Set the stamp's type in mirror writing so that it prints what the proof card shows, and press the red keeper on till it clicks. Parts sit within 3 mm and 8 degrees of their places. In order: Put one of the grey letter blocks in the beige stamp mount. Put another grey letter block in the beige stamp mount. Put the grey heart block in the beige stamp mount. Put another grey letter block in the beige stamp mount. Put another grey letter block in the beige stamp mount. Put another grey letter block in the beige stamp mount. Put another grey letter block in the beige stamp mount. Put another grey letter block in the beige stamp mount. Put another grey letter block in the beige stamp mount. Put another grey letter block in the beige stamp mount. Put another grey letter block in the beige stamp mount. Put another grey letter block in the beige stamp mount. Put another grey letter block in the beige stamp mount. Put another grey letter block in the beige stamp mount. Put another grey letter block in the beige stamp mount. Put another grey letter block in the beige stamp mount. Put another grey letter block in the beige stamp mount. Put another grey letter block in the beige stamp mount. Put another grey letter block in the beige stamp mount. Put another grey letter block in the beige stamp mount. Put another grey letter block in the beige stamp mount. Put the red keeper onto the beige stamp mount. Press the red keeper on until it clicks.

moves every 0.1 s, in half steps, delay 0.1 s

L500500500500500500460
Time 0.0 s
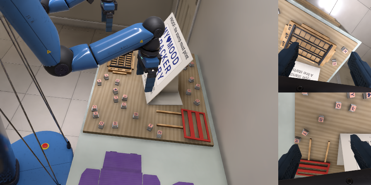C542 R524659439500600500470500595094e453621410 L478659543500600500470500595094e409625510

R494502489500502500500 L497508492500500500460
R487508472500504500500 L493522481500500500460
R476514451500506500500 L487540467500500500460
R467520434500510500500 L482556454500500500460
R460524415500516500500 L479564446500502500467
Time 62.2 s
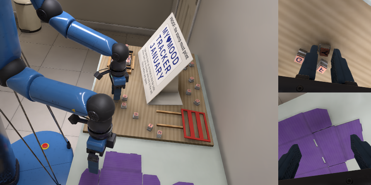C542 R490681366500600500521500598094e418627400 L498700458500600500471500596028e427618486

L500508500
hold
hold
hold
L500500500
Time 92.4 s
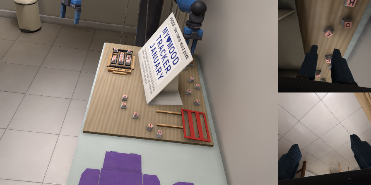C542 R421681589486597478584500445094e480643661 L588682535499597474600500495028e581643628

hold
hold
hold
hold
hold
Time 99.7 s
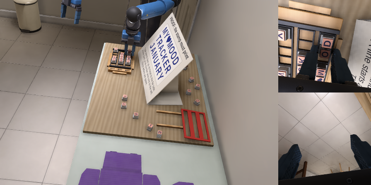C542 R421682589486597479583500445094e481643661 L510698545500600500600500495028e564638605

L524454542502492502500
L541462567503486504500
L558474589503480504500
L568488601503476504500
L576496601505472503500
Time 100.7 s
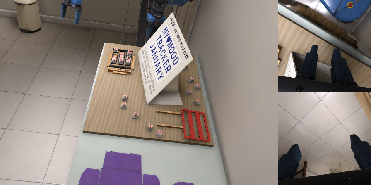C542 R421682590486597479583500445094e481643661 L544687581494600503594505534028e595640643

L615502464497458493500
L609502444497448486500
L605502433504440479500
L602500427504434479500
L602500427497430486500
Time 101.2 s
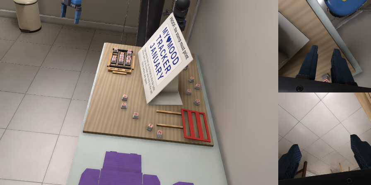C542 R421681590486597478583500445094e481643661 L575688571501600503570497571028e586640647

L594510437493430495500
L576522449491432506500
L554530463493446507500
L532536478496466503500
L514530487498484500500
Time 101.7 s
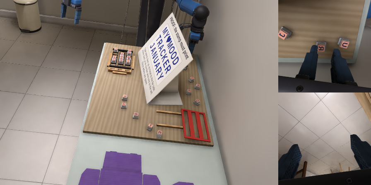C542 R421681590486597479583500445094e481643661 L597692556500600501515499599028e581642633

L505514495498494500500
hold
hold
L500518502
L502536502
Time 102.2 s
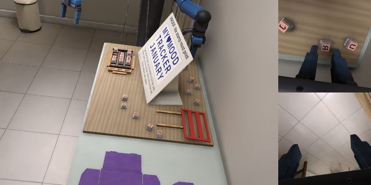C542 R421682590486597479583500445094e481643661 L599696555500600500508500600028e581642632

L502534502
L500522500500500498472
hold
L500502500
hold
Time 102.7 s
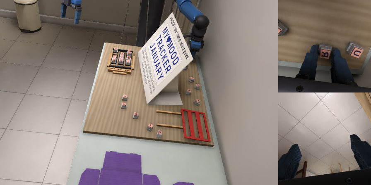C542 R421682589486597479583500445094e481643661 L599703555500600500508500600028e581642633

hold
hold
L500496500
L500480500
L498460502500502500500
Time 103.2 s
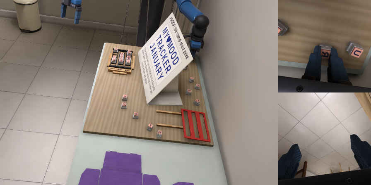C542 R421682590486597479583500445094e481643661 L599703555501600500508500600017e581642633

L486446511502512500500
L470442524506524497500
L451452540511544492500
L434468551514564487500
L423482566511568492500
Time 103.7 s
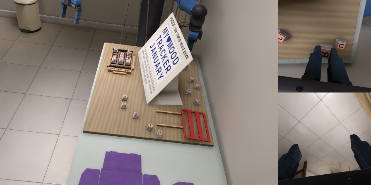C542 R421682590486597479583500445094e481643661 L593690560504600503527496596017e581642637

L413488578502566500500
L410492582497560507500
L408494581498552511500
L406498575500546508500
L403502566499542506500
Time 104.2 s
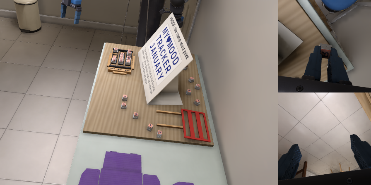C542 R421682590486597479583500445094e481643661 L569686580508600501576493564017e593638653

L394504543501538506500
L385504518503536506500
L383504484503534506500
L389504454503532504500
L397504432503530504500
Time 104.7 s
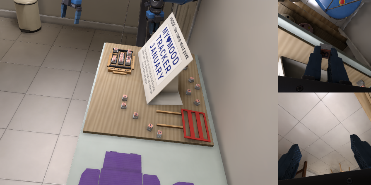C542 R421681589486597479583500445094e481643661 L540687588504600498595497532017e599640639

L405504420501528504500
L410504415501526504500
L412502415500522502500
L413502417500518502500
L413504419499516504500
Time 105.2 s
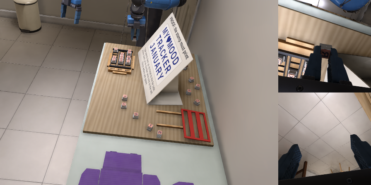C542 R421681590486597479583500445094e481643661 L514688567502600500600498507017e573642618

L421506428499512504500
L431508438
L448510453500504502500
L465512466500506502500
L484508483
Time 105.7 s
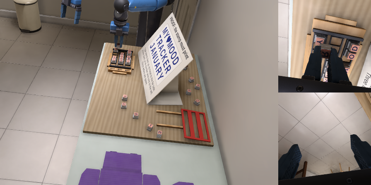C542 R421682589486597479583500445094e481643661 L494690548500600501600500497017e553634600

L495502497498500500500
hold
hold
L500510500
L500522498
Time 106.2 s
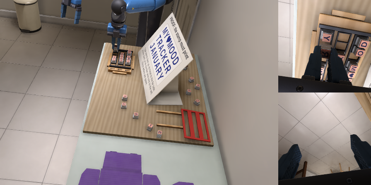C542 R421682590486597479583500445094e481643661 L491692546500600500600500496017e551633599

L500524498
L500522500
L500518502
L502514502
L500508500
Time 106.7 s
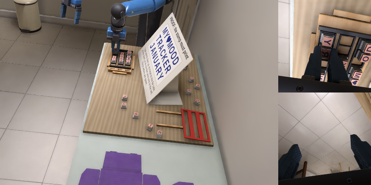C542 R421682589486597479583500445094e481643661 L491698545500600500600500496017e551632598

hold
L500500500
hold
L500500502500502500511
hold
L500498500500500500500
